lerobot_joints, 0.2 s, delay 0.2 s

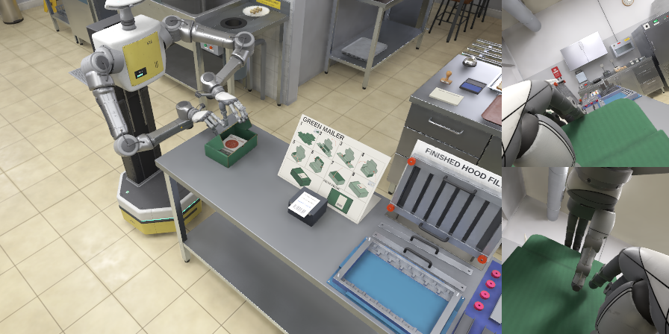R joints 32 20 -68 104 -57 -83 99, 610 -3 113, 84 6 -54, 54 -22 82, 73, tips 9 -10 133, 16 112 134, 7 47 80, -11 43 71. L joints 74 44 -90 116 -2 -73 114, 686 3 189, 54 -24 -81, -83 2 -56, 104, tips 9 10 133, 25 -111 135, 7 -112 136, -11 -113 131. Torso joints 746. Base. Camera 1633 -1081 1245, -45 58 -68, 79 61 -1
{"right_j1.pos": 31.8, "right_j2.pos": 20.4, "right_j3.pos": -68.3, "right_j4.pos": 104.4, "right_j5.pos": -56.8, "right_j6.pos": -82.7, "right_j7.pos": 99.0, "right_grip.pos": 71, "right_thumb_x.pos": 8.7, "right_thumb_y.pos": -10.1, "right_thumb_z.pos": 133.0, "right_index_x.pos": 16.1, "right_index_y.pos": 112.0, "right_index_z.pos": 134.2, "right_middle_x.pos": 7.0, "right_middle_y.pos": 46.8, "right_middle_z.pos": 80.3, "right_ring_x.pos": -10.7, "right_ring_y.pos": 43.4, "right_ring_z.pos": 71.4, "left_j1.pos": 73.9, "left_j2.pos": 43.7, "left_j3.pos": -89.8, "left_j4.pos": 116.0, "left_j5.pos": -2.0, "left_j6.pos": -72.8, "left_j7.pos": 114.1, "left_grip.pos": 100, "left_thumb_x.pos": 8.7, "left_thumb_y.pos": 10.1, "left_thumb_z.pos": 133.0, "left_index_x.pos": 24.9, "left_index_y.pos": -110.7, "left_index_z.pos": 135.4, "left_middle_x.pos": 6.7, "left_middle_y.pos": -112.4, "left_middle_z.pos": 135.7, "left_ring_x.pos": -11.4, "left_ring_y.pos": -113.4, "left_ring_z.pos": 131.1, "t1.pos": 746.4, "forward.pos": 0.0, "left.pos": 0.0, "turn_left.pos": 0.0}

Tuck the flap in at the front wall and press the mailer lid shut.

{"right_j1.pos": 31.9, "right_j2.pos": 20.5, "right_j3.pos": -68.2, "right_j4.pos": 104.5, "right_j5.pos": -56.7, "right_j6.pos": -82.7, "right_j7.pos": 98.9, "right_grip.pos": 71, "right_thumb_x.pos": 9.0, "right_thumb_y.pos": -10.4, "right_thumb_z.pos": 132.9, "right_index_x.pos": 16.1, "right_index_y.pos": 111.3, "right_index_z.pos": 135.0, "right_middle_x.pos": 7.0, "right_middle_y.pos": 46.8, "right_middle_z.pos": 80.9, "right_ring_x.pos": -10.7, "right_ring_y.pos": 43.6, "right_ring_z.pos": 71.9, "left_j1.pos": 75.3, "left_j2.pos": 44.0, "left_j3.pos": -89.2, "left_j4.pos": 115.8, "left_j5.pos": 5.8, "left_j6.pos": -70.9, "left_j7.pos": 112.6, "left_grip.pos": 99, "left_thumb_x.pos": 9.0, "left_thumb_y.pos": 10.0, "left_thumb_z.pos": 133.0, "left_index_x.pos": 24.5, "left_index_y.pos": -112.5, "left_index_z.pos": 134.6, "left_middle_x.pos": 6.8, "left_middle_y.pos": -112.5, "left_middle_z.pos": 135.7, "left_ring_x.pos": -11.3, "left_ring_y.pos": -113.5, "left_ring_z.pos": 131.1, "t1.pos": 745.4, "forward.pos": 0.0, "left.pos": 0.0, "turn_left.pos": 0.0}
